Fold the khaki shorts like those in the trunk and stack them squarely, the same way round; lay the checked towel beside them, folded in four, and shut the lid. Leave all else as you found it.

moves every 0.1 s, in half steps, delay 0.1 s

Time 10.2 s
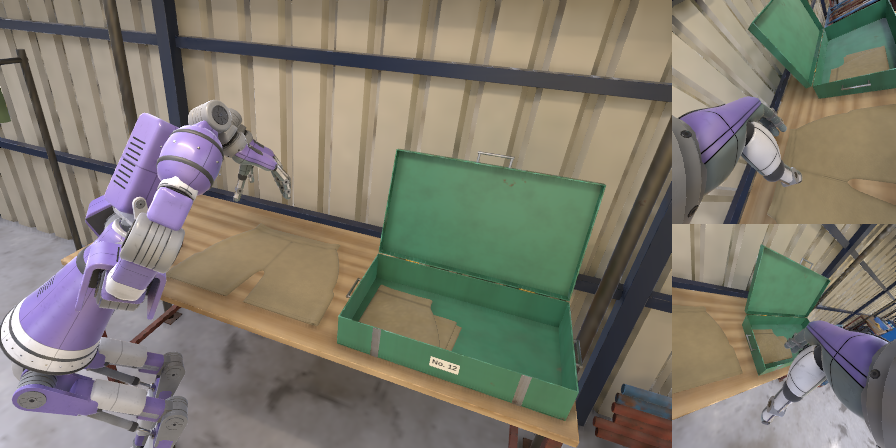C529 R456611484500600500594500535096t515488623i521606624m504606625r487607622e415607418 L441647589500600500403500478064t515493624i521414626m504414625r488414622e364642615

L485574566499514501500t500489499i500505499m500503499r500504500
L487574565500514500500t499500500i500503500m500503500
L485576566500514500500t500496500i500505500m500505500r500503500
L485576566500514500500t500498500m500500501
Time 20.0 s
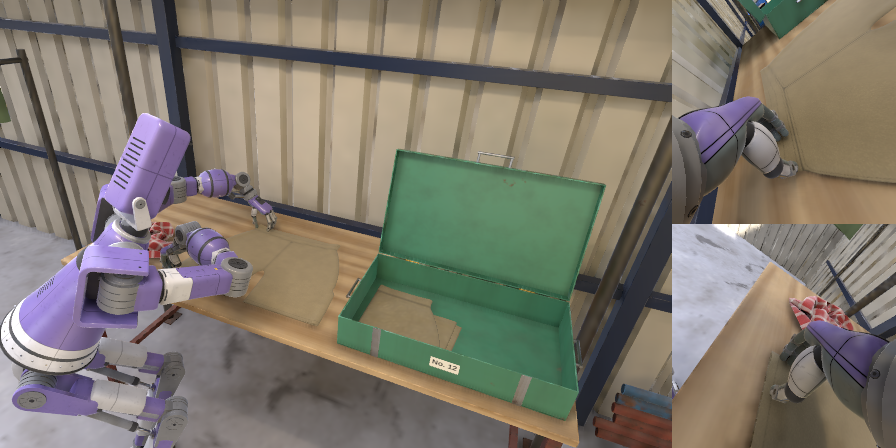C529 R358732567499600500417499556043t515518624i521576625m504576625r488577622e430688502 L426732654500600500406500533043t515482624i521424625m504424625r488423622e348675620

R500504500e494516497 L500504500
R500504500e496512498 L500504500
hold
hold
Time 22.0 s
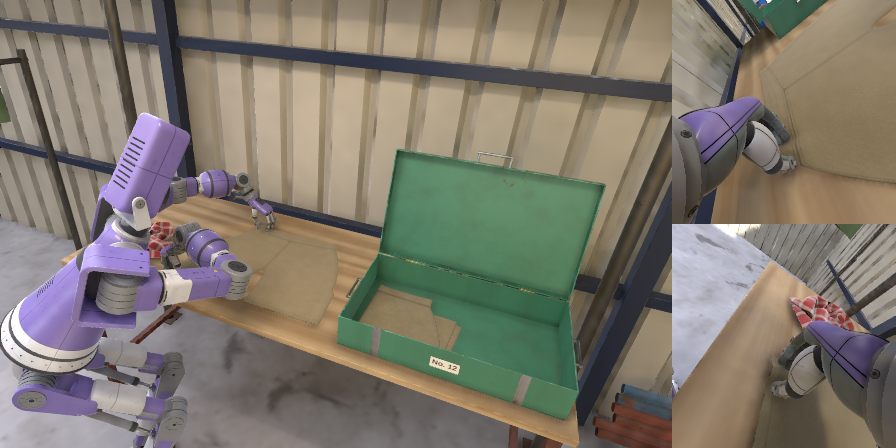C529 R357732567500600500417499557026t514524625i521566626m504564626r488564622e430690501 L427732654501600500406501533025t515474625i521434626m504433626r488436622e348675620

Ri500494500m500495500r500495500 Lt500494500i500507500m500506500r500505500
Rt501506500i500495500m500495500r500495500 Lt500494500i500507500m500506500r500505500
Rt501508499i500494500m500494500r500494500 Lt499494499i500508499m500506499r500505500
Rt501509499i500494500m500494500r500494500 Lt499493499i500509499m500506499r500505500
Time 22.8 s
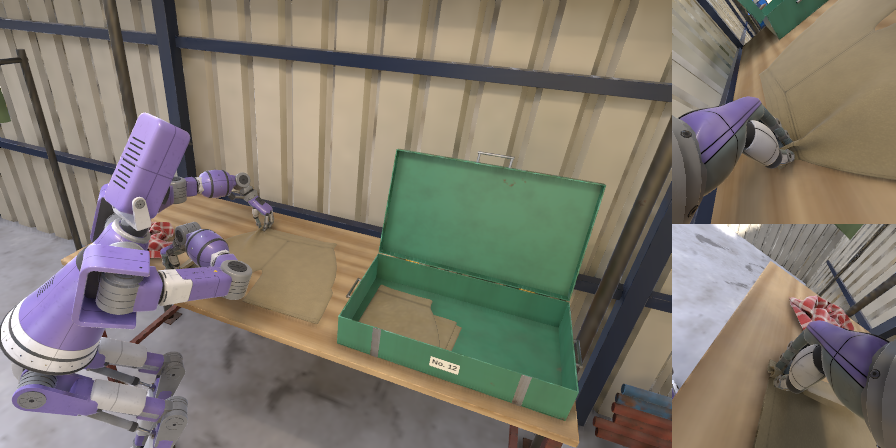C529 R357732567500600501417499556008t514532625i521557626m504553626r488551622e429690501 L427732654501600500406501533006t515466625i521445627m504444626r488448622e348675620

Rt501504499i500494498m500499499 Lt500496499i499503499m500502499
Rt503520494i499490495m501495497 Lt501479492i499514495m500507496
Rt505534486i498482492m501491495 Lt504464484i498523491m501511494
Rt507544477i497477487m501487493 Lt506455474i497529486m501515492
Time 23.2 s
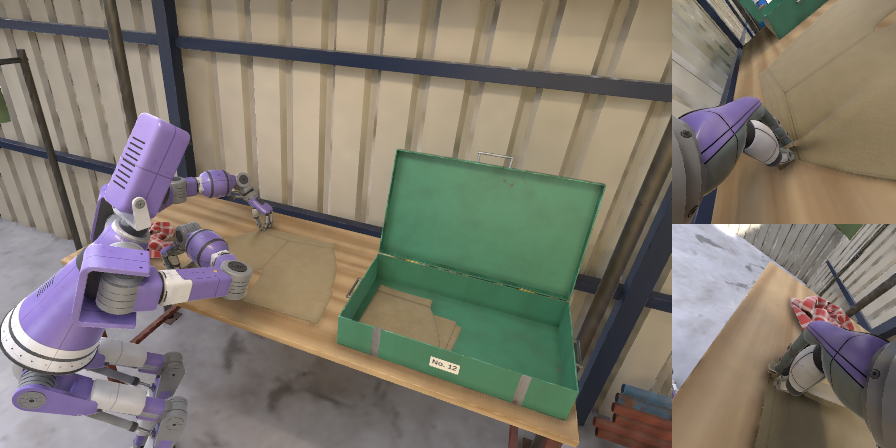C529 R357732567499600501417499556003t514532624i521550625m504550625r488548622e429690501 L427732654501600500406501534005t515465625i521445626m504445626r488452622e348675620

hold
Ri498476487m501486492
Rt507542477
Ri497475487m500485492r500499499
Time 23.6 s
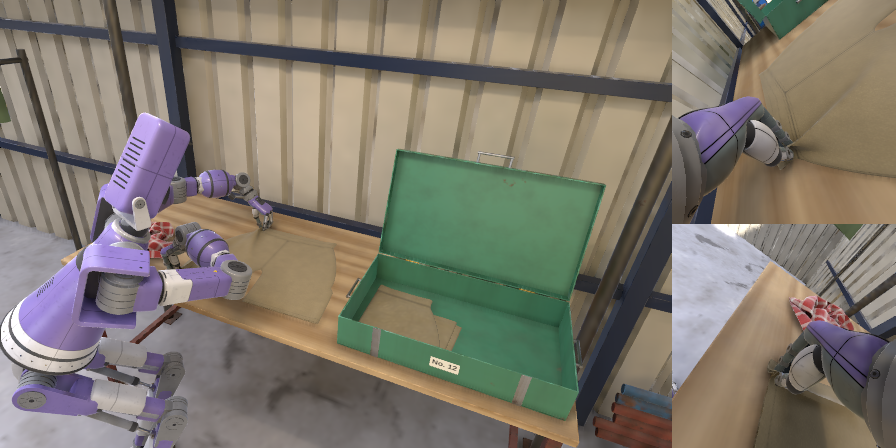C529 R357732567499600501417499556001t514535624i521550625m505551626r487548622e430690501 L427732654501600500406501533002t515463625i521447626m504445626r488452622e348675620

hold
Rt508543477
Ri497475486m502484492
Rt508544476 L499506501i497528485
R503492500 L500500503
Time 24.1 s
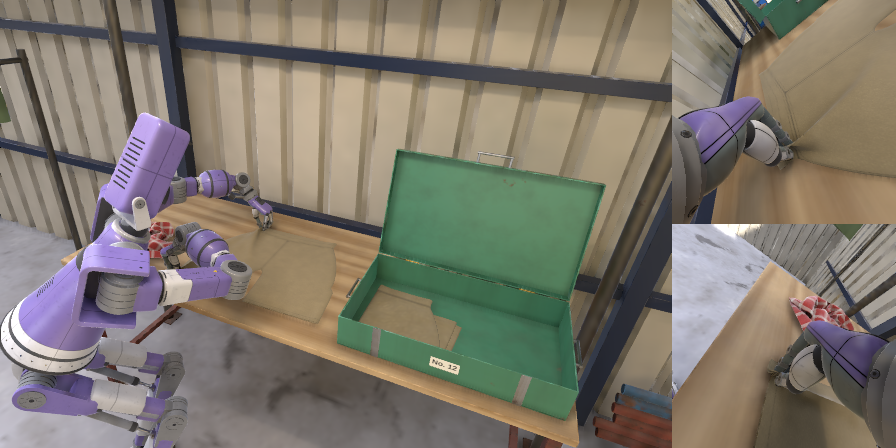C529 R357732567499600501417499556001t513534624i521549625m503551626r487547622e430690501 L427732654501600500406501533002t515463625i521447626m504445626r488452622e348675620

R504478499 L501490501
R510462496i497474486 L507478499
R514452495 L510468496
R520448492m502483491 L514464495
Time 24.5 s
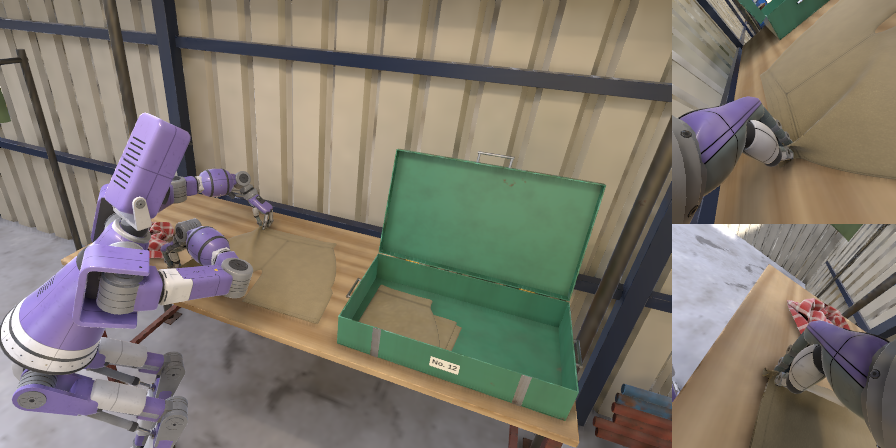C529 R358727567499600501418499557000t513535624i521549625m504551627r487547622e431688501 L427730654500600500406500533002t515463625i521447626m504445626r488452622e348674620

R523450492i497475486e520458492 L517464495
R524448491t508545476e524440491 L519466493503500500500
R526450489500502500500e526436487 L517468492
R530454488500504500500e525438482 L519470491503500497500
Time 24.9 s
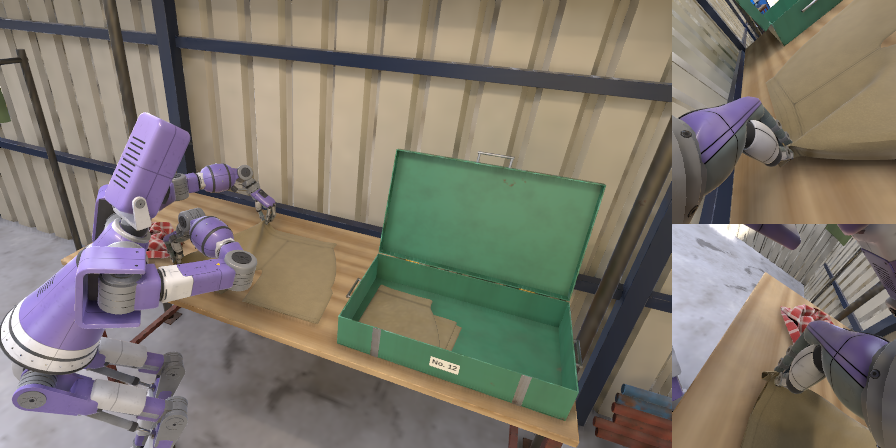C529 R364715565499600501418499557000t513534625i521548625m503551627r487547621e436675499 L431721653500600501406500533002t515463625i521447626m504445626r488452622e350671620

R534458487499504501500t508545475m503483490e523440478 L523470489507500496500
R537462487497504500500e522446471 L521474491507500496500e503486503
R541462486500504500500e522446465 L523474489506500497500e506484500
R542464483500504500500e521448461 L524474488506500497500
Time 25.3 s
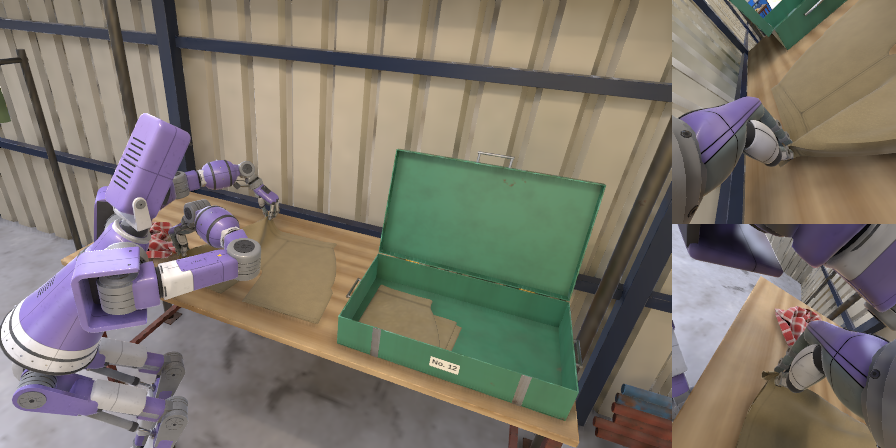C529 R372706562499600500419499559000t513534625i521548625m503551627r487547621e441663492 L436715651503600505406501533002t515463625i521447626m504445626r488452622e351668621

R543466481500504500500 L524476488506502497500
R544466483500504500500 L523476489504500496500
R544468483497504500500 L524478488504500496500
R544468483497504500500 L526478489506500497500
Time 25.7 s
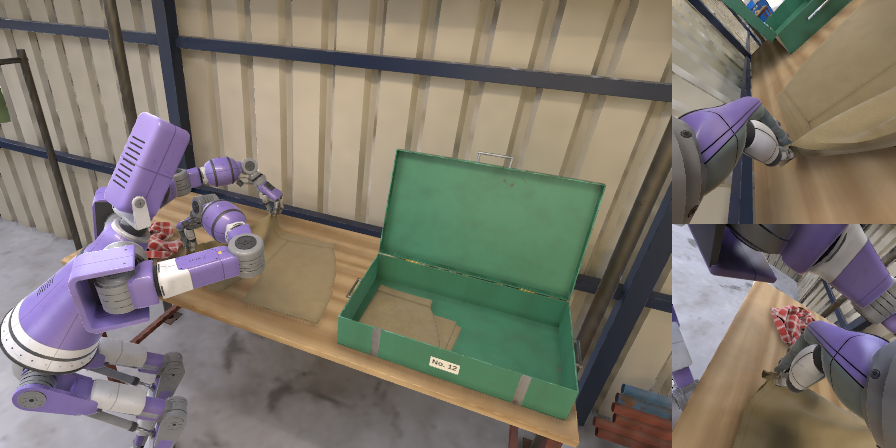C529 R380699558499600501421499561000t513534625i521548625m503551627r487547621e444658486 L440710649504600508406501533002t515463625i521447626m504445626r488452622e352667620

R540470484 L523480489506500497500
R534478487500502500500 L519484491
R523486492 L511488495501500499500
R510492496 L506494497
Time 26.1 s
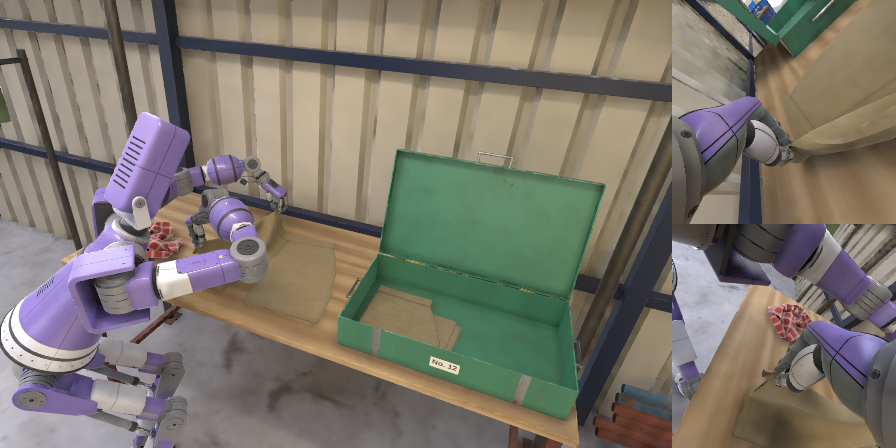C529 R389693555499600500422499563000t513534625i521548625m503551627r487547621e447657479 L446706646507599512406502533002t515463625i521447626m504445626r488452622e355666620

hold
hold
R500500500
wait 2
R507490496500502500500 L504496499501500499500
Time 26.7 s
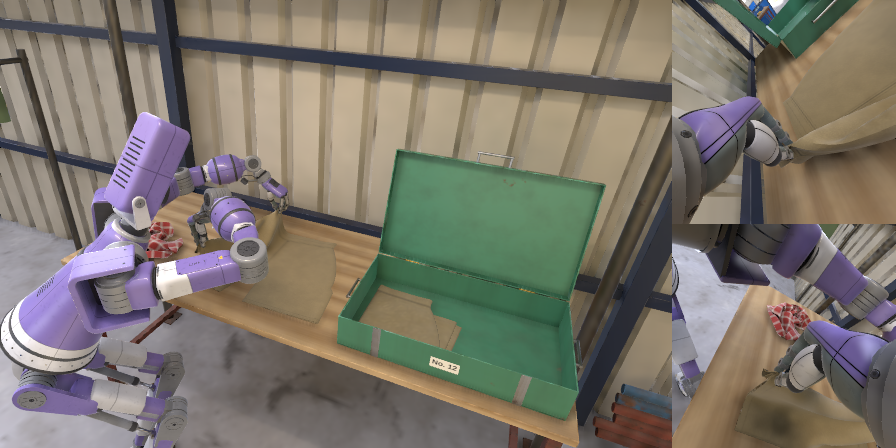C529 R390692554499600500422499563000t513534625i521548625m503551627r487547621e447657478 L446705646507599512406502533002t515463625i521447626m504445626r488452622e355666620

R517480492 L507494496
R526470489500502500500 L511490495504502499500
R532466487500504500500e505478476 L513490493504502499500
R537462484 L513490493504500499500
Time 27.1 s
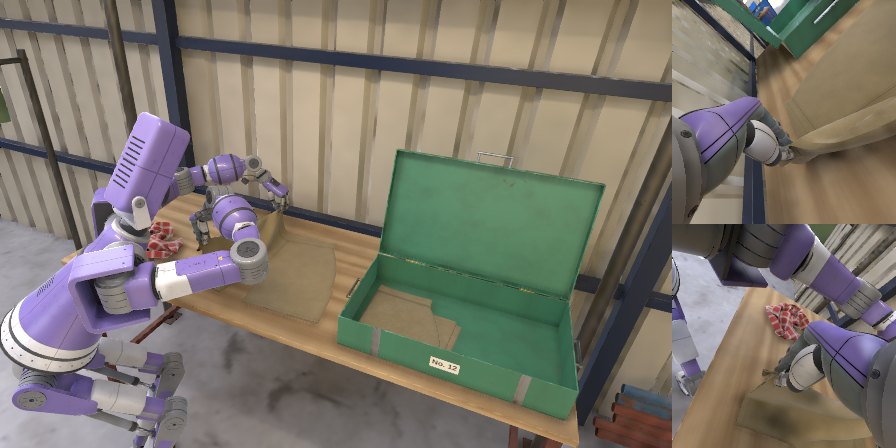C529 R393688553499600500423499564000t513534625i521548625m503551627r487547621e448656476 L447704645508599513406503534002t515463625i521447626m504445626r488452622e356665620

R537464484500504500500 L514492495504500499500
R540466484 L516492493504500496500
R540470484499504499500 L517492492504500496500
R542472483499504499500 L519494491506500497500
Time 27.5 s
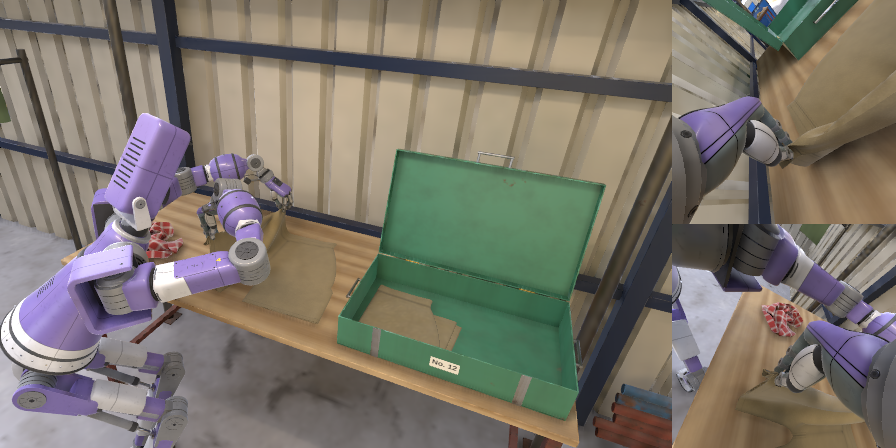C529 R401680549499600501425499566000t513534625i521548625m503551627r487547622e449652470 L451702644509598516406503534002t515463625i521447626m504445626r488452622e357665620

R546474481500504500500 L521494491506500497500
R547478480500504500500 L521496491506500497500
R547482480 L521496491506500497500
R547488480499504499500 L521498491506500497500
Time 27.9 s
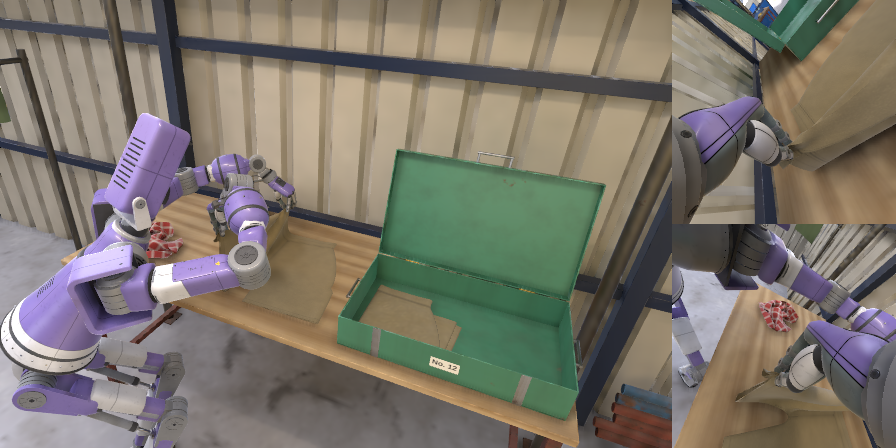C529 R412674545499600500427499569000t513534625i521548625m503551627r487547622e450651463 L456701642511597521406504534001t515463625i521447626m504445626r488452622e360665619

R550494480500504500500e504502469 L523500489504500496500
R552500479500504500500e504504469 L526502489504500496500
R549506479499504499500e504506472 L526504489506500497500e514498495
R549510479499504499500e502510473 L526506489506500497500e514494495
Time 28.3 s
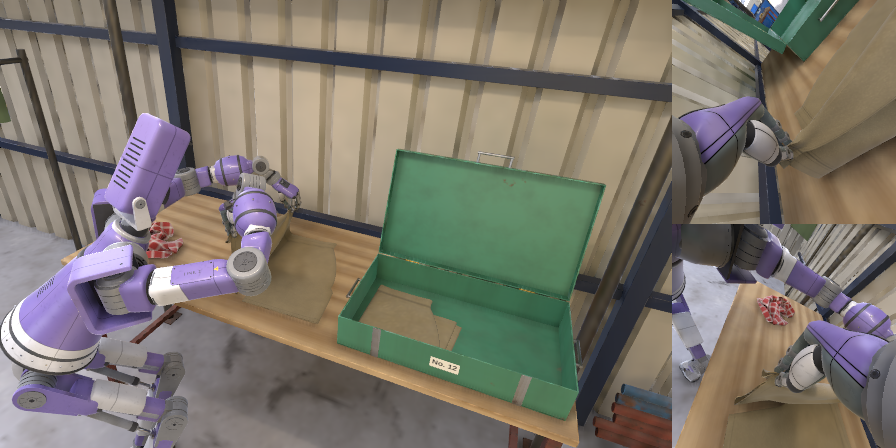C529 R422673541499600501429499570000t513534625i521548625m503551627r487548622e451652458 L460701640514596523406505534001t515463625i521447626m504445626r488452622e362665618

R547512480500504500500e502512473 L526504489506500497500
R547516480500504500500 L526510489506500497500
R549516479500504500500 L529510489506500497500
R544518480499504499500 L526510489506500497500
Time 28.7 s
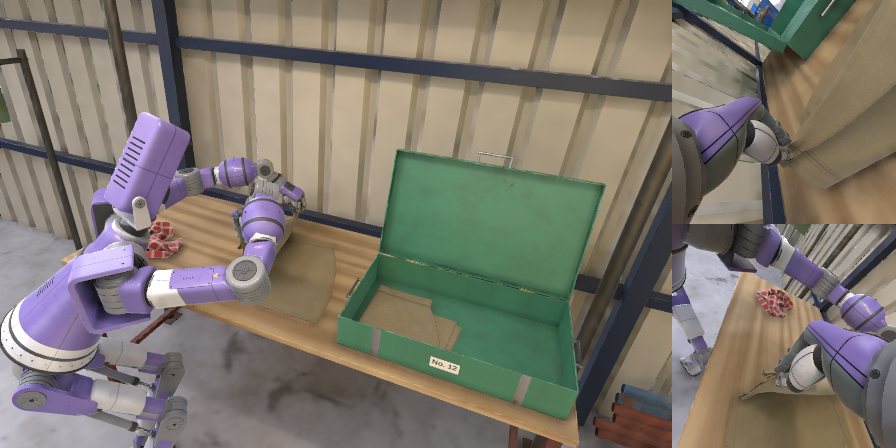C529 R432676536499600501431499572000t513534625i521548625m503551627r487548622e452655453 L466702638515595527406505534001t515463625i521447626m504445626r488452622e366665617

R547520480499504499500 L526510489504500496500
R546522481500504500500 L524512491504502496500
R546522481500504500500 L524514491506502497500
R546524481499504499500 L524514491506500497500
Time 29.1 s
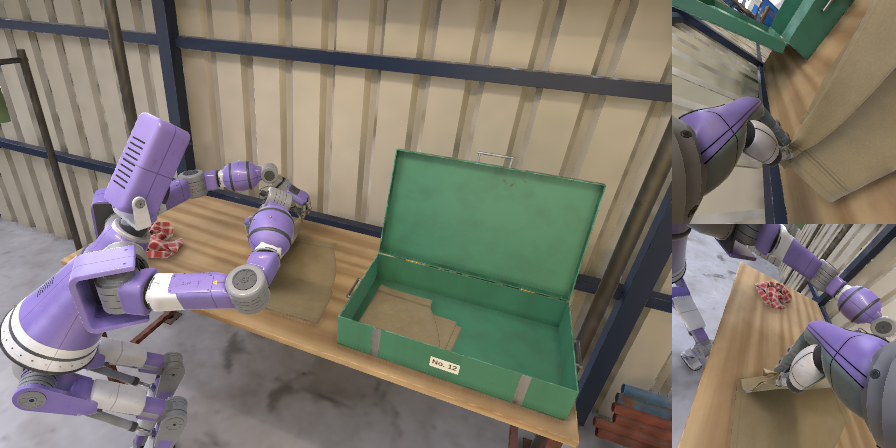C529 R442681532499600500433499574000t513534625i521548625m503551627r487548622e452658449 L472704635518594530406506534001t515463625i521447626m504445626r488452622e370666615

R544526480499504499500 L523512492506500497500
R543526481 L520512492506500497500
R543528484e499510487 L519514493
R541532486e499510490 L519516493503500497500
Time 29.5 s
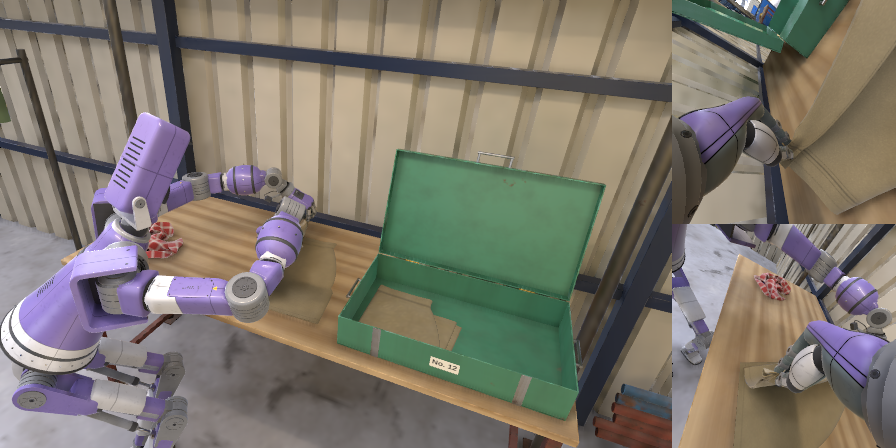C529 R453687528499600500435499576000t513534625i521548625m503551627r487548622e452662445 L477707633519592534406507535001t515462625i521447626m504445626r488452622e374668613

R540534484e499512490 L517516495504500499500
R537536484 L516514496504500499500
R536538485 L516516496503500497500
R534538487 L514516495503500497500
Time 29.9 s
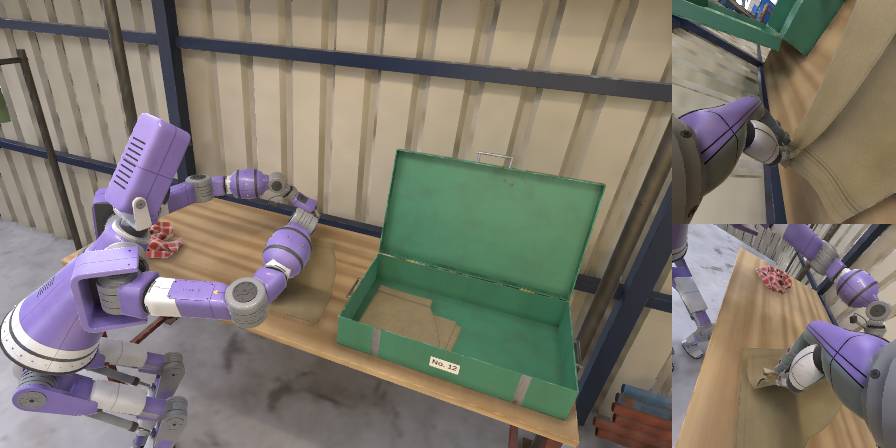C529 R461694525499600500435499576000t512534625i521548625m503551627r487548622e452665444 L480710632520591536406507535001t515462625i521447626m504445626r488452622e377669612

R531540487 L513518496
R530544488 L511518497504500499500
R530546488 L511518497
R529546489 L510518499
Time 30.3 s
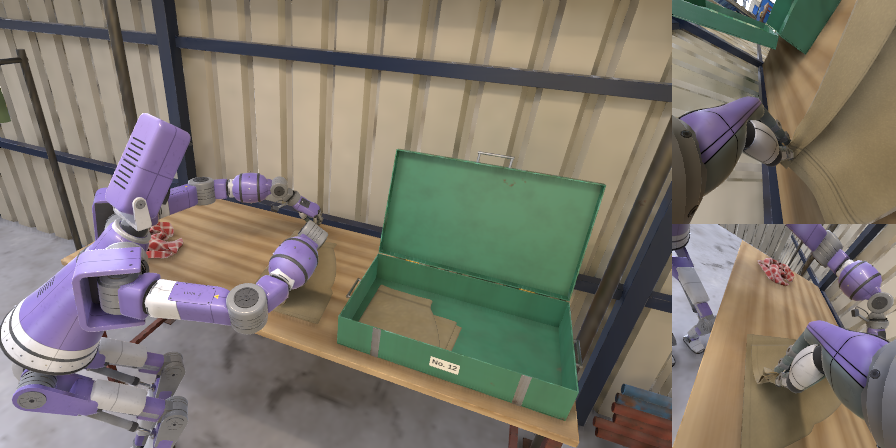C529 R468702522499600500435499576000t512534625i521548625m503551627r487548622e451669444 L483714631521590538406508535001t515462625i521447626m504446626r488452622e379671611

R527544491 L508518500503500497500
R521536494 L506514500
R513524496 L503510500
R506512497e500498500 L500506503
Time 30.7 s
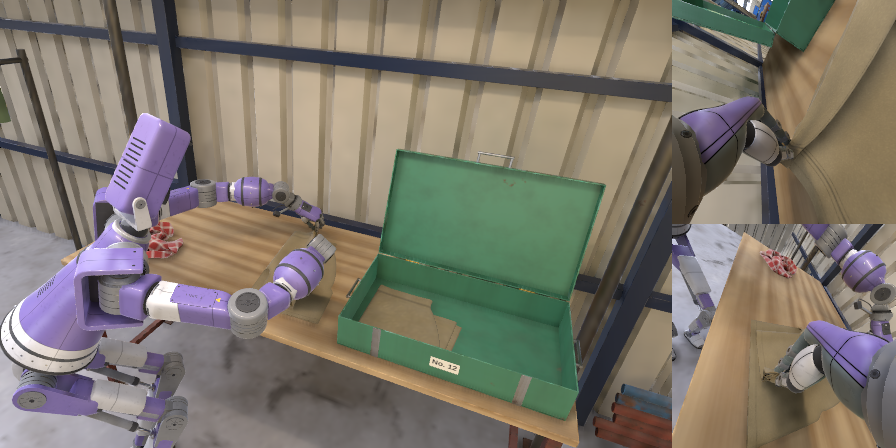C529 R473712521499600500434499576000t512534625i521548625m503551627r487549622e451673445 L486718630523589539407508535001t515462625i522447626m504446626r488453622e380672610

R501504499 L500502503
R501500499500502500500
hold
hold
